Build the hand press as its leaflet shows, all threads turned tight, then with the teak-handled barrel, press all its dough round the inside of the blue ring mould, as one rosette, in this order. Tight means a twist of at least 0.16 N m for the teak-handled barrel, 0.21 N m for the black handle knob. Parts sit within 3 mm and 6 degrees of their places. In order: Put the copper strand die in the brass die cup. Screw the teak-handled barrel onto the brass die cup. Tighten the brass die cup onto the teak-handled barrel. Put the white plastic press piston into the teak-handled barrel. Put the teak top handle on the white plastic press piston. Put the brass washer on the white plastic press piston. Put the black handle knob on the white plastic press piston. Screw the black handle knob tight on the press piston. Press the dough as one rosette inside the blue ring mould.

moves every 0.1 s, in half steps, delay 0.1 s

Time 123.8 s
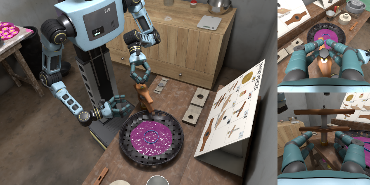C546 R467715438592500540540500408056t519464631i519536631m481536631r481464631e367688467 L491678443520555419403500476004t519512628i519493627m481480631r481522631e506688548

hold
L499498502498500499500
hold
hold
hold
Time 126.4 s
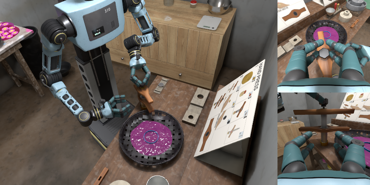C546 R467715438592500540540500408056t519464631i519536631m481536631r481464631e367688467 L491686446521553418403500476004t519512628i519493627m481481630r481521631e505689556

L499498502501502498500t500502500i500498500m500511496r500488496
Lt500507502i500491503m500504499r500495499
Lt500512503i500483504m500495500r500503500
L501500503499498502500t500512503i500482504m500493501r500506501
Lm500493500
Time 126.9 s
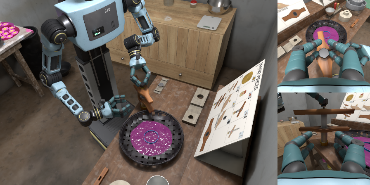C546 R467715438592500540540500408056t519464631i519536631m481536631r481464631e367688467 L491686446520554418403501477023t519521630i519482630m481478631r481523631e505689556

Lt500504500r500504500
Lm500498500
Li500499500
hold
hold
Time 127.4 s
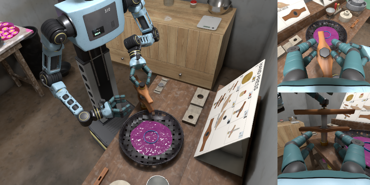C546 R467715438592500540540500408056t519464631i519536631m481536631r481464631e367688467 L491686446521553418403500475038t519527631i519473631m481473631r481528631e505689556

R523498512t500505500i500495500m500495500r500505500 L499482502r500499500
R549498523 L498468503504500500500e509496473
R570498531t500505500i500495500m500495500r500505500 L499468506524498507500
R579498536498502499500t500505499i500492499m500492499r500508499 L498480511544494515500
R574498536t500517496i500475493m500474493r500525493 L495490511568492523500
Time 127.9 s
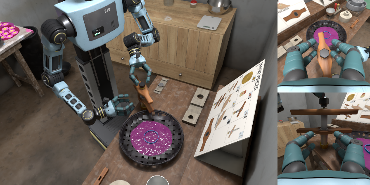C546 R476715441592500540540500408045t519470631i519531631m481531631r481469631e372690468 L491683447520562424403499474038t519527631i519473631m481473631r481527631e505688549

R566498531t500507499i500490498m500490498r500510498 L492496514582492527500
R553498525t500496501i500505501m500506501r500495501 L487496511584494528500e526436354
R543498522i500513503r500487503 L487498511582494527500e598390375
R536498517 L494500513577494524500e628360398
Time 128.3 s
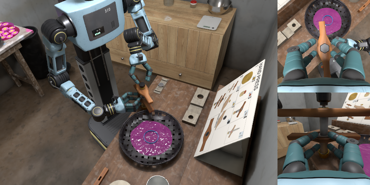C546 R485715445592500539539500408032t519474630i519523630m481523630r481477630e378692469 L490684449512587453405498470038t519527631i519473631m481473631r481527631e508681527

R525498513 L504502516575490523500e612356416
L506508518567490520500e576378436
L504520512547490515500e550414465
L502528508527494509500e531450488
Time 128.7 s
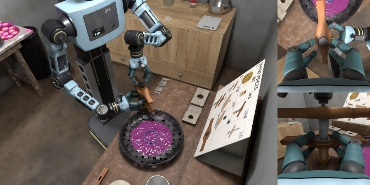C546 R489715447592500539539500408043t519470631i519529631m481530631r481471631e379692469 L489685451503599490406500467038t519527631i519473631m481473631r481527631e522661516

L503524507e519476500
L502514504
hold
hold
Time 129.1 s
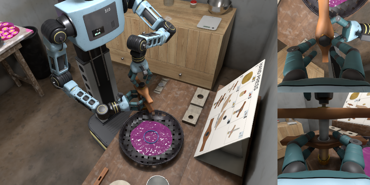C546 R489714447592500539539500408043t519470631i519530631m481530631r481471631e379692469 L489689452501600498406500465038t519527631i519473631m481473631r481527631e524658516

R499500502
hold
hold
R499498502502500501500t500502500i500498500m500498500r500502500 L497502501500502500500t500498500i500503500m500502500r500498500
R499498502503500502500t500512500i500488500m500488500r500511500 L497504501500506500500t500495500i500505500m500510500r500495500e505488499
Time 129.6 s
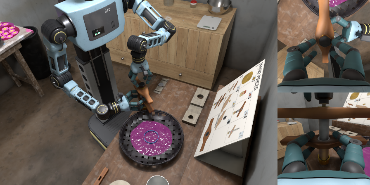C546 R489715447592500539539500408043t519470631i519529631m481530631r481471631e379692469 L489689452501600498406500465037t519527631i519473631m481473631r481527631e524658516

R499500502502500501500r500511500 L497504501500508500500i500505500m500505500e510482499
R499500502500500500500t500512500i500488500m500488500r500512500 L499502502500508500500t500495500i500505500m500505500r500495500e514478499
Rt500503498i500494498m500493498r500506498 L499500502500508500500t500495500i500505500m500504500r500495500e514480499
R501498503502500501500t500514493i500477489m500473488r500526488 L501498503500508500500t500501500i500501500r500495500e512482500
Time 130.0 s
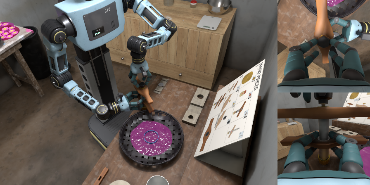C546 R489715447592500539539501408020t519482631i519518631m481522632r481478631e379692469 L489689452501600499405500469028t519522631i519478632m481481631r481520631e526656516

R501498503500500500500t500528483i500459471m500455469r500544470 L502498501499508502500t500486495i500524491m500521492r500479492e512482500
R501498503498500499500t500534477i500453459m500449456r500551457 L503498502499512502500t500471485i500543473m500539475r500461475e513478501
Rt500533478i500454460r500550458 L505498503500534500500t500461475i500552456m500546459r500454459e522462502
Rt500532479m500450457 L510498504500562500500t500464479i500548462m500532472r500468473
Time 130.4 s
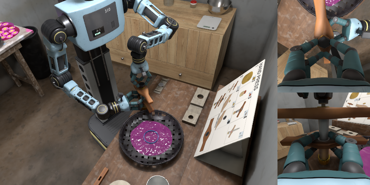C546 R489715447592500539539500408016t519484629i519516630m481520631r481480630e379692469 L489690451500600499403500477023t519520630i519481631m481496625r481505625e528652516

L517496503498600499500t500468483i500546466m500529477r500472478e523460505
L522496499497628501500t500469483i500546465m500529476r500471477e520464505
L524496496499648502500i500546466m500529477
R496500502 L522496490499656502500
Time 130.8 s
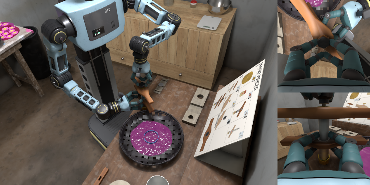C546 R489715447592501539539500408016t519484629i519517630m481520631r481480630e379692469 L492690451499600499407500537023t519519629i519481631m481496625r481505625e532646517

L520496486499658502500m500528477r500472478
L516496482497658501500
L511494478497660501500
L505494477497660501500t500470484i500545467m500528478e494472480
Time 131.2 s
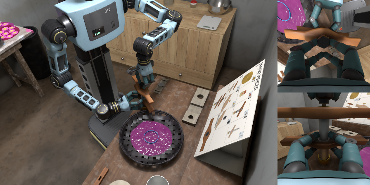C546 R489715447592501539539500408016t519484629i519517630m481520631r481480630e379692469 L495690448498600500468499595023t519519629i519481631m481496625r481505625e532643515

L500494477497660501500e491470476
L495494478500660500500
Rt500531480 L489494479499660502500
L484494481499660502500
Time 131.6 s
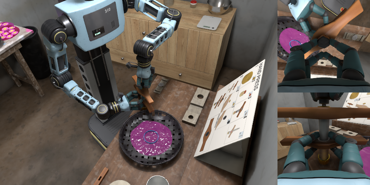C546 R489715447592500539539500408016t519484629i519517630m481520631r481480630e379692469 L494690445498600502552500585023t519519629i519480631m481495625r481505625e530639512

L481496486499660502500
L477496491499660502500
L476496497500660500500e489482484
L474494500498662499500e491480485
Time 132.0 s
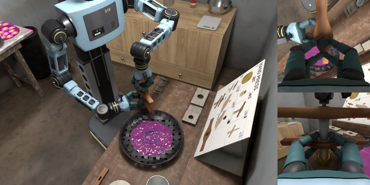C546 R489715447592500539539500408016t519484629i519517630m481520631r481480630e379692469 L491690442499600502599500515023t519519629i519480631m481495625r481505625e528637509

L474494508498662499500r500473479e495482490
L476496513500660500500e499488497
L480496518500660500500e501490498
L482496522500660500500e507488504
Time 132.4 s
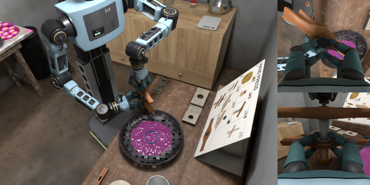C546 R489715447592500539539500408016t519484629i519516630m481520631r481480630e379692469 L487690444501600501567500425023t519519629i519480631m481496625r481505625e527635508

L487496525500660500500
L493496526500658500500
Rt499531481r500550457 L499496525500640500500
L501496522500618500500
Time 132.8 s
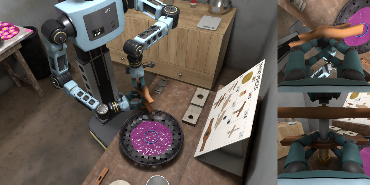C546 R489715447592500539539500408016t519484629i519516630m481520631r481480630e379692469 L486690447501600500499500400023t519519629i519480631m481496625r481505625e529634509

L502496515500578500500
Li501545466r500472478
hold
L501496503501506498500
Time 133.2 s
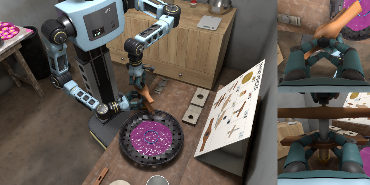C546 R489715447592500539539500408016t519484629i519516630m481520631r481480630e379692469 L486690449501600499466500406023t519519629i519481631m481495625r481505625e531634511

hold
hold
Li501546465
Lt499477489i501538477m500522484r500478484
L499494502500498500500t500492498i500514495m500508496r500492496
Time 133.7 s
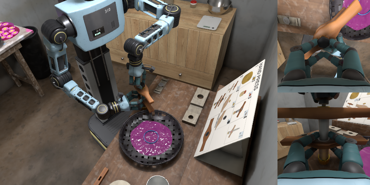C546 R489715447592500539539500408016t519484629i519516630m481520631r481480630e379692469 L486690449501600500465500406023t519519629i519480631m481495625r481505625e530634511

L499496502500494500500t500501500i500499500m500499500r500501500
L499496502t501503500i500497500m500497500r500503500
L499498502498488499500t500504500i500495500m500496500r500504500
L498498496498466499500t500507500i500494499m500486503r500513503
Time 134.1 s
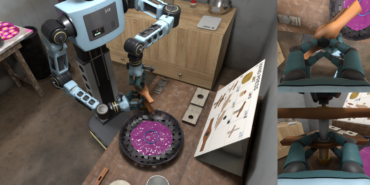C546 R489715447592500539539500408016t518484629i519516630m481520631r481480630e379692469 L486690449501600500467500406029t519523630i519477631m481493626r481508626e530634510

L498498492500436500500t499506501m500484504r500515504e492498490
L499500486500400500500t500502501i500498500m500485504r500514504
Rt500530482m500450456 L500500481500372500500t500499501r500510503
L505500480500354500500m500494502
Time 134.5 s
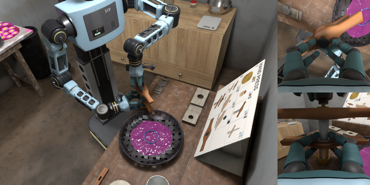C546 R489715447592500539539500408016t518484629i519516630m481520631r481480630e379692469 L486690447501600500504500400039t519528631i519473631m481478630r481522630e529634509

L510498480501346498500
L515498483501342498500r500502500e491506492
L518498485500342500500e497504498
L522500490500340500500r500501500
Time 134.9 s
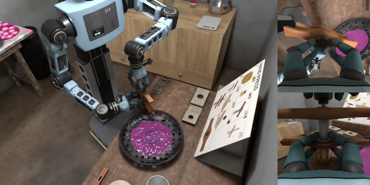C546 R489715447592500539539500408016t518484629i519516630m481520631r481480630e379692469 L488690443501600502577500436038t519527631i519473631m481474631r481526631e527635507

L524500496500340500500
L527500502500340500500
L525498508500342500500
L522498514500342500500e515510518
